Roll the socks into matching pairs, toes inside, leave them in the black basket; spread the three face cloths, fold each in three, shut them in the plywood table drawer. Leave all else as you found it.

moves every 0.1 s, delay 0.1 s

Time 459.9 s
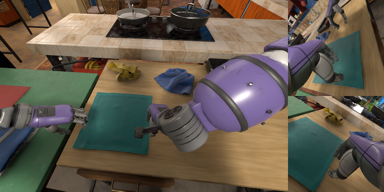C549 R504603308483599499496500600041t515519624i521575625m504575625r487575621e577519297 L437601305509598515410515459041t515481624i521425625m504426625r487425622e370532233 E500549

R523492525500498501500e537505478 L508492523498486497500
R525492525501498501500e533506477 L508492525498485497500
R526493521500498501500 L508495524498485497500
R526491518500498501500 L509495524499485497500
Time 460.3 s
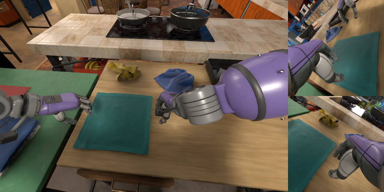C549 R514600318482598498493500600041t515519624i521575625m504575625r487575621e593522287 L440598314511598515421517441041t515481624i521425625m504426625r487425622e371533240 E500549

R526491514500499501500e524498477 L510497524500485496500
R525492510500499502500e524505476 L510499523500485496500e505500520
R525492508500499502500 L511499522502486498500
R526492506 L512499521505486499500
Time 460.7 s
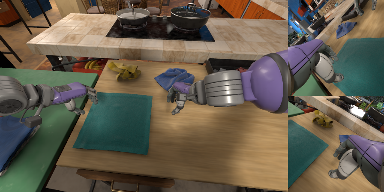C549 R525596325480598498491500600041t515519624i521575625m504575625r487575621e604521277 L445596325513598516437520425041t515481624i521425625m504426625r487425622e373533248 E500549

R526492505500500502500 L513501520505486498500
R527492504 L514500522506485498500
R528492504500500502500 L515500522506485498500
R528492504 L516500522505486498500
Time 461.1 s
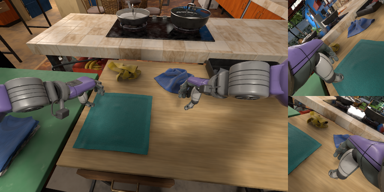C549 R536592327477597498490500599041t515519624i521575625m504575625r487575621e612521266 L450596335510596525455527415041t515481624i521425625m504426625r487425622e377537257 E500549

R528493504500500501500e513507476 L517500522505487499500
R528493504500500501500 L517500521505487499500
R528493503499500502500 L518500521505488499500e521514526
R527493502500500502500 L517499521505488499500e522511525
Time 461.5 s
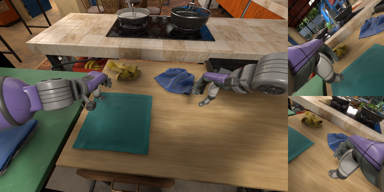C549 R549588328475597498490500599041t515519624i521575625m504575625r487575621e617522255 L458595344507594534473534410041t515481624i521425625m504426625r487425622e384544268 E500549

R526495502 L517501520505489499500e523512524
R526496502500500501500 L518502519505489499500
R525494501 L517499518504490499500
R525495501499500501500 L517500517504490499500
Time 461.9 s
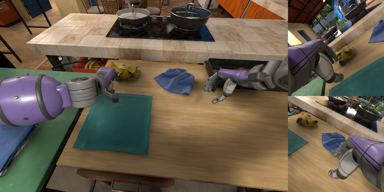C549 R560586329473596498490499599041t515519624i521575625m504575625r487575621e620524247 L465596354502591541490541410041t515481624i521425625m504426625r487425622e394550279 E500549

R523496501 L515500516504491499500
R521496501500500501500 L515501516503492499500
R519496500 L513500514503492499500
R517497500500500501500 L512500512503493500500
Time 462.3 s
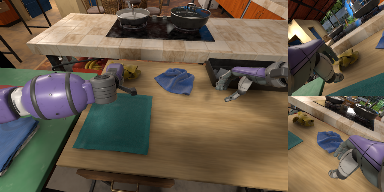C549 R570584330471596497490500599041t515519624i521575625m504575625r487575621e622527241 L472596361498589546503546411041t515481624i521425625m504426625r487425622e404555286 E500549

R510499500 L507500507
hold
hold
hold
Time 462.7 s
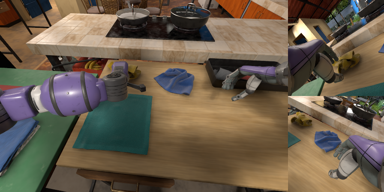C549 R575583330470595497490500599041t515519624i521575625m504575625r487575621e622528239 L475596364495588548508548413041t515481624i521425625m504426625r487425622e410557289 E500549

L502503502501499500500t500496500i500503500m500503500r500503500
L505507505502498500500t500495500i500505500m500505500r500505500e508502503
L507509507503498500500t500499500i500502500m500502500
L507509508504498501500t500494499i500503500m500501500
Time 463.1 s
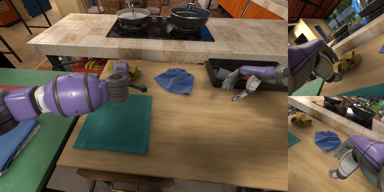C549 R575584330470595497490500599041t515519624i521575625m504575625r487575621e622528239 L476598366494587550510550414033t515477624i521429625m504429625r487429622e413558291 E500549

R500500500 L508511508504498501500t500499500m500501500
L507510510505498501500t500494499i500504499m500502499
L507511511505498501500t499501500i500501500m500501500
L507511511505497501500i500499500
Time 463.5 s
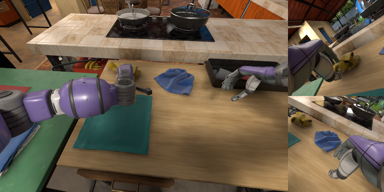C549 R575584330470595497490500599041t515519624i521575625m504575625r487575621e622528239 L479602370491584554512555417029t516475624i521431625m504430625r487430622e418561292 E500549

L506511512505497501500t500502501
L505511512505497501500
L504510513505497501500
L504509514506497501500
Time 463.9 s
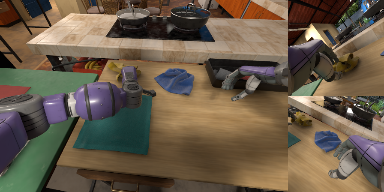C549 R575584330471596497490500599041t515519624i521575625m504575625r487575621e622528239 L481607375488579560514561422030t515476624i521431625m504430625r487430622e426565293 E500549

L503509514506497501500e518504503
L502508514505497501500
L502506515505497501500
L502506514505497500500
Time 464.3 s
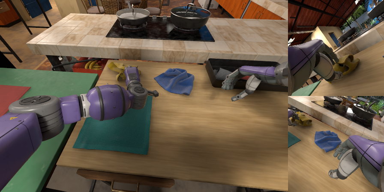C549 R575584330471596497490500599041t515519624i521575625m504575625r487575621e622528239 L482610382483574565517567428030t515475625i521430625m504430625r487430622e434568294 E500549

L501505514506497500500
L500504513505498501500
L500504513504498501500
L500503513504498501500
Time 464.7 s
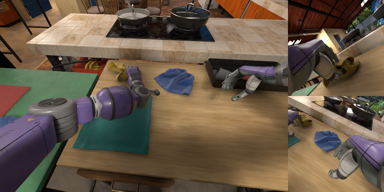C549 R575583330470596497490500599041t515519624i521575625m504575625r487575621e622528239 L483612388480569570519573434030t515475625i521430625m504430625r487430622e442570294 E500549

L499502512
L497501511
L496500510
L497500508
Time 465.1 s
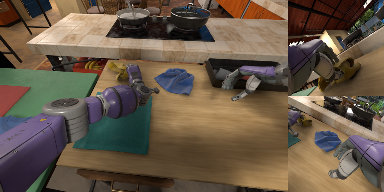C549 R575583330470595497490500599041t515519624i521575625m504575625r487575621e622528239 L482613394478566572520575437030t515475625i521430625m504430625r487430622e449570294 E500549

L498500505
hold
hold
L500500502501500500500
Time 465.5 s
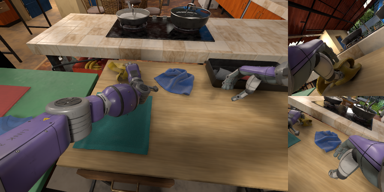C549 R575583330470595497490500599041t515519624i521575625m504575625r487575621e622528239 L481613396478566572520575437030t515475625i521430625m504430625r487430622e451570294 E500549

L499500503502500501500
L499499504503500501500
L499499504503500501500
L499499504503500501500
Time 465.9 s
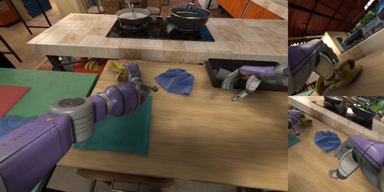C549 R575583330470595497490500599041t515519624i521575625m504575625r487575621e622528239 L481613398477563574519577440030t515475625i521430625m504430625r487430622e453570294 E500549

L499498504503500501500
hold
hold
hold
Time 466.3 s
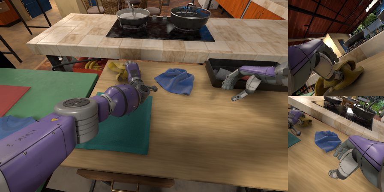C549 R575583330470595497490500599041t515519624i521575625m504575625r487575621e622528239 L480612399477561576518579442030t515475625i521430625m504430625r487430622e456570294 E500549

L500499501t500494500i500504500m500505500r500505500
L500497502
L500497502t500494500i500504500m500505500r500505500
L500497501t500495500i500504500m500505500r500505500
Lt500495500i500504500m500505500r500505500
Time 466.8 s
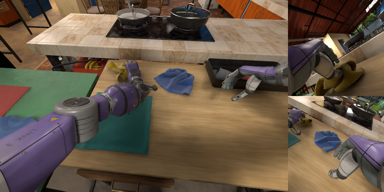C549 R575583330470595497490500599041t515519624i521575625m504575625r487575621e622528239 L480611399477561576518579442019t515469625i521435625m504436625r487435622e456569294 E500549

L499498501t500495500i500504500m500505500r500505500
Lt500495500i500504500m500505500r500505500
L500499501t500495500i500504500m500505500r500505500
Lt500495500i500505500m500505500r500505500
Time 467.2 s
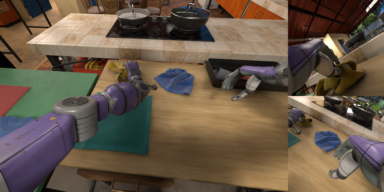C549 R575583330470595497490500599041t515519624i521575625m504575625r487575621e622528239 L480611400477561576518579442007t515463625i521440625m504442625r487442622e455569294 E500549

Lt500494500i500505500m500505500r500505500
Lt500493500i500505500m500506500r500505500
Li500506500m500506500r500506500
Lt500493499i500507499m501507499r500506500
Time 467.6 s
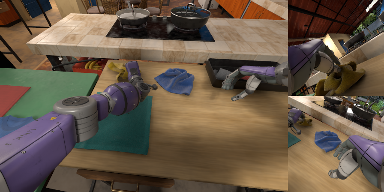C549 R575583330470595497490500599041t515519624i521575625m504575625r487575621e622528239 L480611400477561576518579442000t515460626i521443626m503447627r487448622e455569294 E500549

Lt500497498i500509498
Lt500492498i500506499m501504498
Lt501482495i499509497m500506497
Lt502472491i498512495m500508496
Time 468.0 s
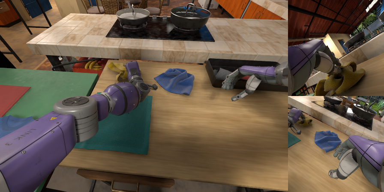C549 R575583330470595497490500599041t515519624i521575625m504575625r487575621e622528239 L480611400477561576518579442000t515462627i522447626m504449627r487453622e455569294 E500549

Lt503468488i498515494m501510495
hold
Li499515494
L500499500
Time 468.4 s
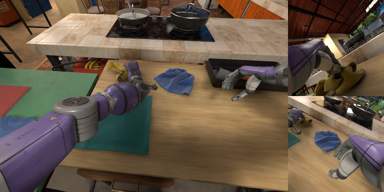C549 R575583330470595497490500599041t515519624i521575625m504575625r487575621e622528239 L480611400477561576518579442000t515460626i521447626m504449627r487453622e455569294 E500549

L499493500
L498487501499501500500
L497483501498502500500
L498482500497502499500e479488507
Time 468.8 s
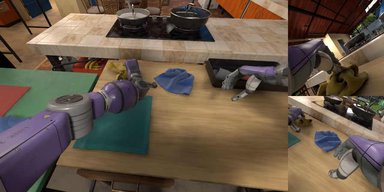C549 R575583330470595497490500599041t515519624i521575625m504575625r487575621e622528239 L480607400478561576517579441000t515460626i521446627m504449627r487453622e452568295 E500549

L498480500497502499500
L498479500497502500500
L497478500497503500500
L497476500496505499500
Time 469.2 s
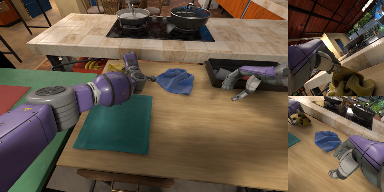C549 R575584330470595497490500599041t515519624i521575625m504575625r487575621e622528239 L479598400480565573516576437000t515460626i521446627m504449627r487453622e443563297 E500549

L496475501496506499500
L496474500496507500500e476482503
L496472499496508500500e475479502
L495471498495508499500e475479501
